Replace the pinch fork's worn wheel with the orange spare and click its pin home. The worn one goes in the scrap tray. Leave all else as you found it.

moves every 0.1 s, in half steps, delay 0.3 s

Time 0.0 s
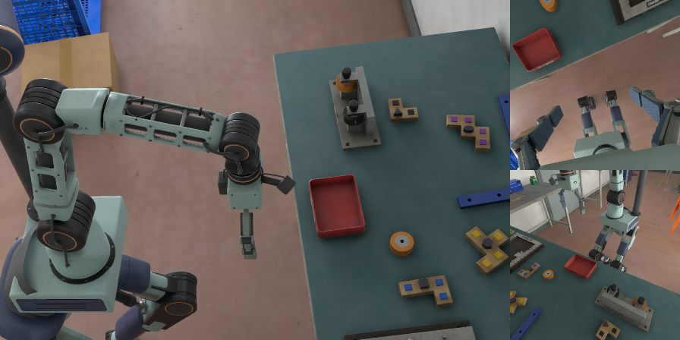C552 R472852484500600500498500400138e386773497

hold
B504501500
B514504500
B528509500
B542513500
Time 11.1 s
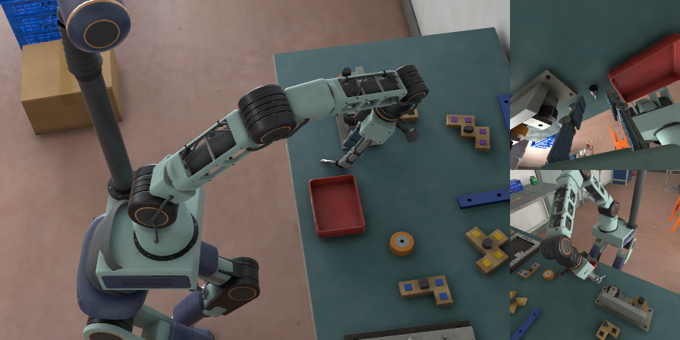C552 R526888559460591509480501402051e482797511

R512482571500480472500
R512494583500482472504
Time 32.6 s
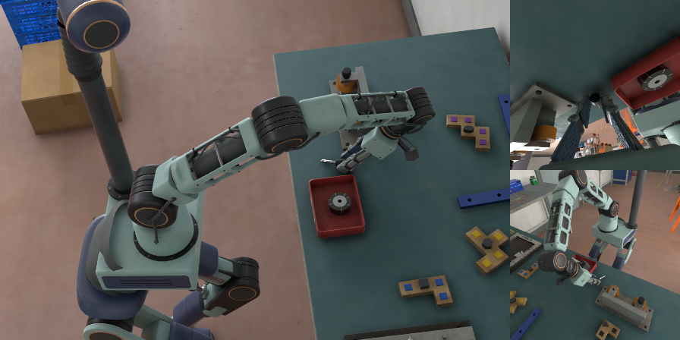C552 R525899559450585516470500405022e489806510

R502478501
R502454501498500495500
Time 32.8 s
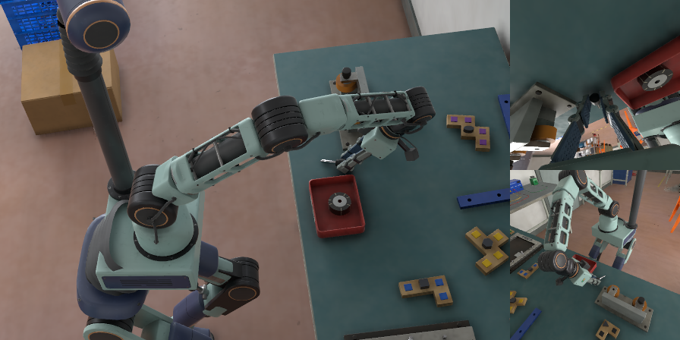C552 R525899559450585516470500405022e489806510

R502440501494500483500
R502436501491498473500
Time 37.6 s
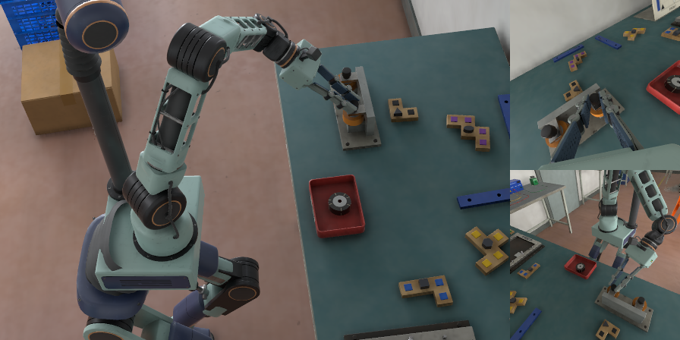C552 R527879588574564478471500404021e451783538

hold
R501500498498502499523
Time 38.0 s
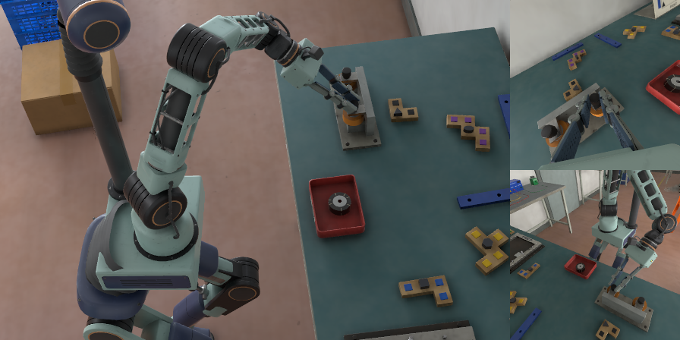C552 R527879588572566478471500404021e451782537

R471468511500498500518
R456444516
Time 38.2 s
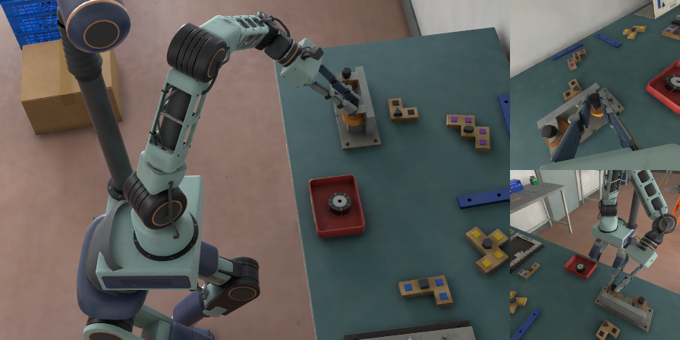C552 R527879588572566477470500405023e451782538

R451428516500500500509
R458422515
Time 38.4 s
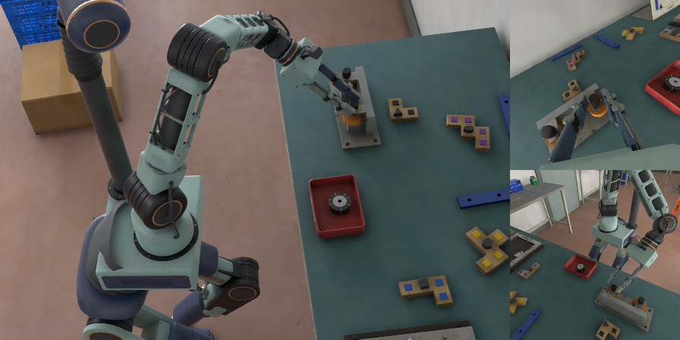C552 R526878588572565477470499405043e450782537

R468428512500500500506
R481448506
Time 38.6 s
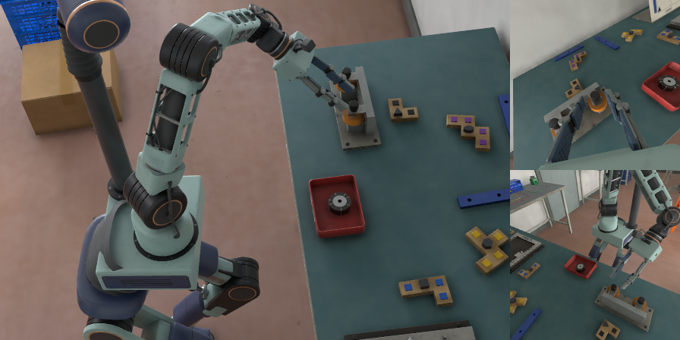C552 R522872590572565477471499404049e446780536

R490468505
R497488503
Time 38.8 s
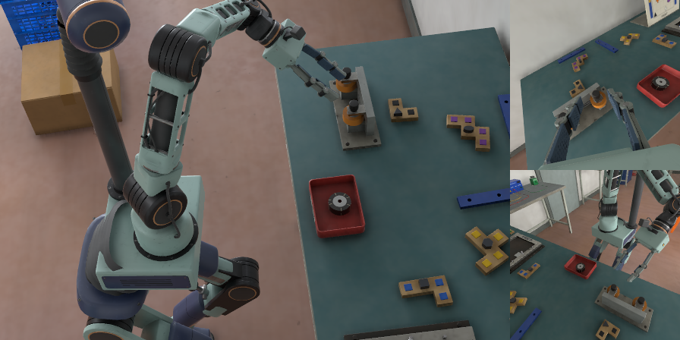C552 R517863592572565478471500404058e442778533

hold
hold
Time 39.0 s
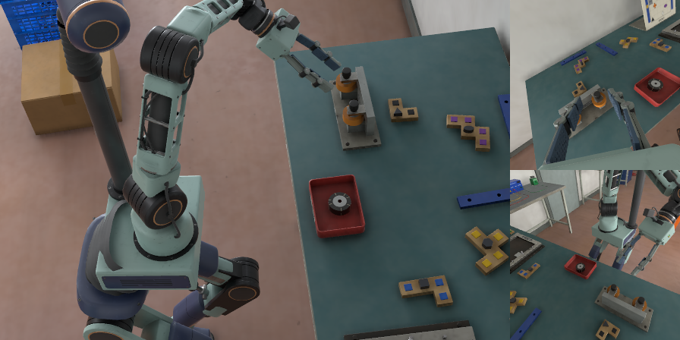C552 R514857592572565478471500404060e439777532

hold
R500500500
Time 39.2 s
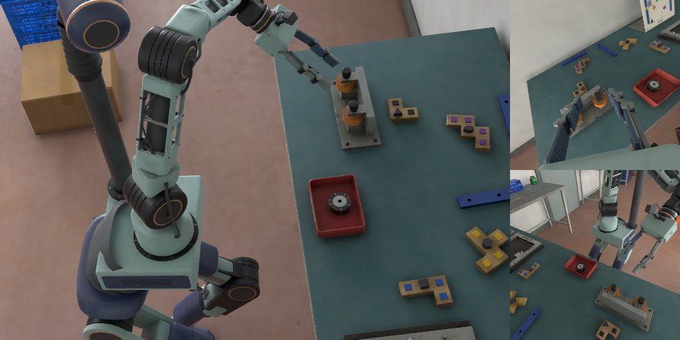C552 R514855593572565478471499404060e438777531

hold
hold
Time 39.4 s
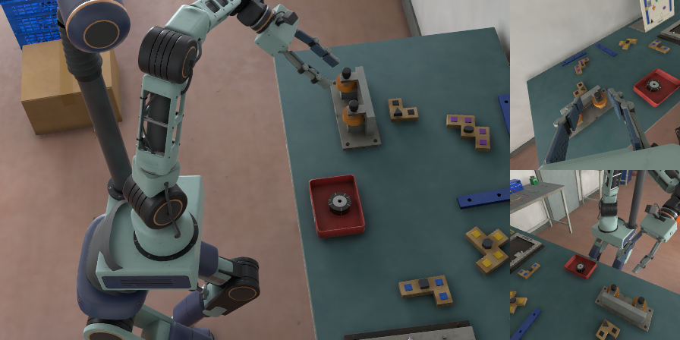C552 R514855593572565477471499404060e438777531

hold
hold
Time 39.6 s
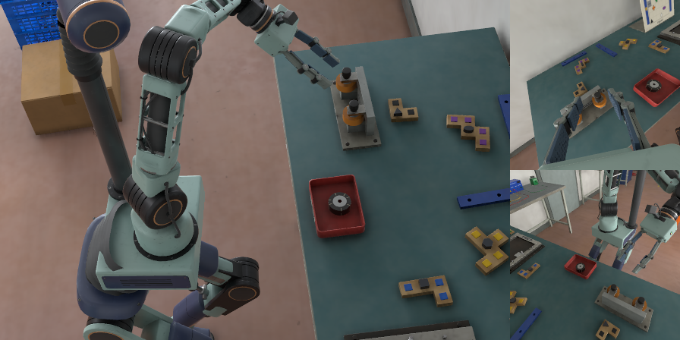C552 R514855593572565477471499404060e438777531

hold
hold
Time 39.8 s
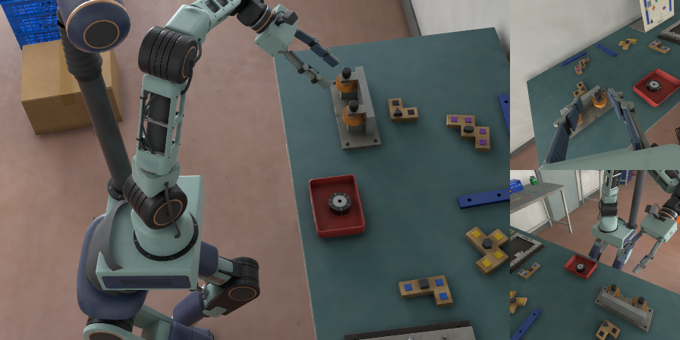C552 R514855593572565477471499404060e438777531

hold
hold
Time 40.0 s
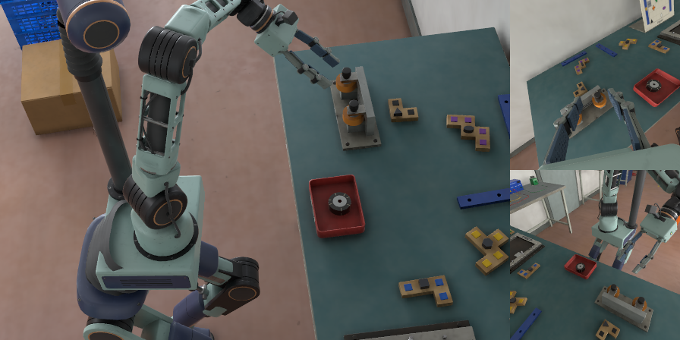C552 R514855593572565477471499404060e438777531

done
